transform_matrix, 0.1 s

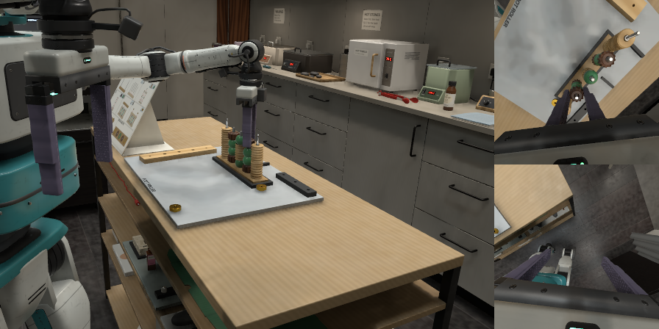R 318 -195 274, 0 0 -100, 0 -100 0, 128. L 437 517 127, 0 0 -100, 8 100 0, 34. Base. Camera 655 -749 493, -16 93 -32, 98 18 3
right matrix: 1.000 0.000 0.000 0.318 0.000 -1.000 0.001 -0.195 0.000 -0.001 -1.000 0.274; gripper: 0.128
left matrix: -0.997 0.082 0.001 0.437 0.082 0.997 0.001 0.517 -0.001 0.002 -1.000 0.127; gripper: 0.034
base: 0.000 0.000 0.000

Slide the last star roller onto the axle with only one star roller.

right matrix: 1.000 0.000 0.000 0.317 0.000 -1.000 0.001 -0.195 0.000 -0.001 -1.000 0.274
left matrix: -0.997 0.073 0.001 0.437 0.073 0.997 0.001 0.517 -0.001 0.001 -1.000 0.123; gripper: 0.049
